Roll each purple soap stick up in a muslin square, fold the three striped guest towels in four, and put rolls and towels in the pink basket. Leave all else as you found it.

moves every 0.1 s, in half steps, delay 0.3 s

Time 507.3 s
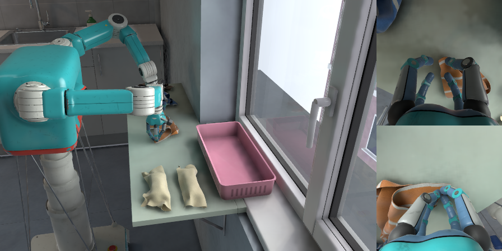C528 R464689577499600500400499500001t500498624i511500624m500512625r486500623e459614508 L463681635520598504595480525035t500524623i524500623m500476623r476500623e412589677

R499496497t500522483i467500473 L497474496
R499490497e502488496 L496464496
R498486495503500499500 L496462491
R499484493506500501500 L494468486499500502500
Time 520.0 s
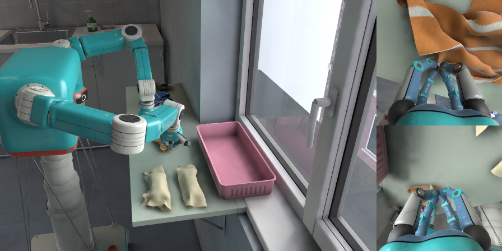C528 R481678542493591542400492499000t500493621i509500623m500505623r491500623e458615454 L455688591500600500599500486011t500510624i514500623m500486624r491500624e434596648

Rr505500497 Li473500480m500527479r529500476
Li474500481r529500477
hold
hold
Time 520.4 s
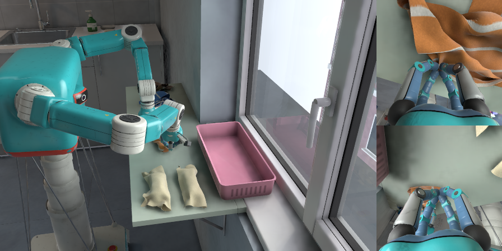C528 R481678542493591542400492499000t500493621i509500623m500505623r491500623e458615454 L455689591500600500599500486004t500508622i510500621m500491621r493500622e434596648

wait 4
Rr504500498
hold
hold
hold
R494492499495494497500t500499500i498500499m500498498r503500498
R487484498488488496500t500492501i506500500m500507500r495500500e507474513
R483478498485484495500t500484501i516500500m500517500r486500500e509468518
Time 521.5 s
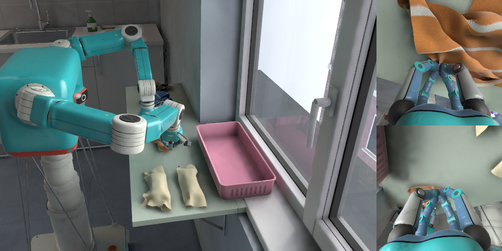C528 R481678542493591542400492499000t500493621i509500623m500505623r491500623e458615454 L455689591500600500599500486004t500508622i510500621m500491621r493500622e434596648

R479474498481480493500t500483501i518500500m500519500r484500500
R477474497479478492500i514500501 L497502501
R477472497479478489500i507500501
R477472497479478489500t500499500i502500500r497500500
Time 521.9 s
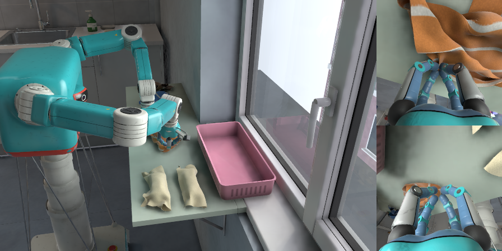C528 R478674541492595531401496488023t500480622i520500623m500516623r482500623e459609458 L455689591500600500599500486004t500508622i510500621m500491621r493500622e434596648

R477472497479478492500m500501501 L497502501500502500500
R477472497479478492500t500501501i499500500r501500501
R477474497479478492500i499500500
R480478499483482494500m500499500
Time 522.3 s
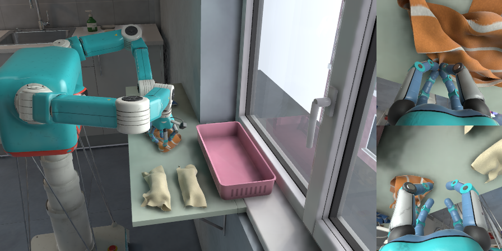C528 R473669540495599514404500471036t500475622i526500624m500525623r475500623e461602463 L455689591500600500599500486004t500508622i510500621m500491621r493500622e434596648

R487484498488488496500i499500500r501500500
R494492499495494497500
Ri498500500
hold
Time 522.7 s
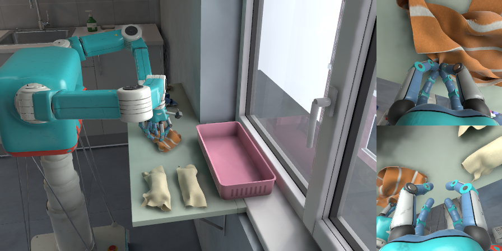C528 R469665540499600501409500459035t500476623i525500624m500525623r476500624e462598468 L455689591500600500599500485004t500508622i510500621m500491621r493500622e434596648

hold
R502502505499506506500
R505506512499512511500
R510510516497518514500
R513514520497524519500
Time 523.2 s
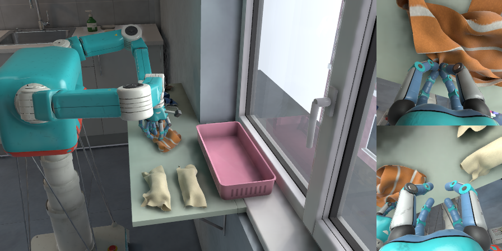C528 R469665540499600500409499459035t500476623i524500624m500524623r476500623e462598469 L455688591500600500599500485004t500508622i510500621m500491621r493500622e434596648

R513516520498526521500
R513516520498526521500
R514516521496524521500
R514516521497524519500
